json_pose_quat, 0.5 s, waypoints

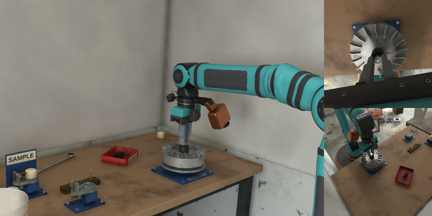R 558 -277 118, 0 0 -100, -26 -96 0, 18. Camera 90 1046 559, 38 -90 -23, -92 -40 5
{"arm": {"position": [0.558, -0.277, 0.118], "rotation": [0.002, 0.991, -0.133, 0.001], "gripper": 0.018}}

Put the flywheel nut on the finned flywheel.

{"arm": {"rotation": [0.001, 0.991, -0.134, 0.000], "gripper": 0.031}}
